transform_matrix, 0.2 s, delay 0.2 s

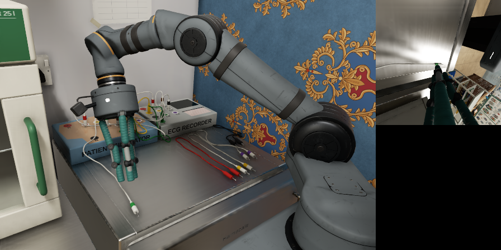R 456 154 72, -47 7 -88, -57 -79 24, 20. Camera -55 392 451, 72 -56 -41, -60 -80 5
matrix: 0.675 -0.571 -0.468 0.456 -0.615 -0.785 0.072 0.154 -0.409 0.239 -0.881 0.072; gripper: 0.020

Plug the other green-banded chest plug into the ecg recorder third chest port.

matrix: 0.586 -0.519 -0.622 0.439 -0.601 -0.793 0.096 0.156 -0.543 0.318 -0.777 0.044
